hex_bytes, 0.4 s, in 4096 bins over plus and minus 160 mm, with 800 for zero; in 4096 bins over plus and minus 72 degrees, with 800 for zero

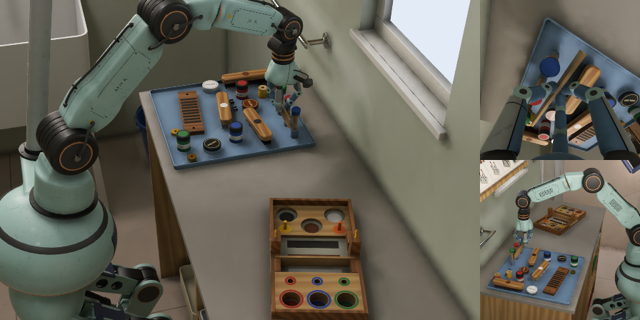R 115 1097 1652, 1 100 0, -97 1 -25, 3, tips 0 -12 146, 6 5 144, -6 5 144. Base. Camera 1189, 0 61 79, 100 0 0

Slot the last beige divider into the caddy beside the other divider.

A8C86B4EE7F4852958FFF80080080080D7F6806800800800800800800
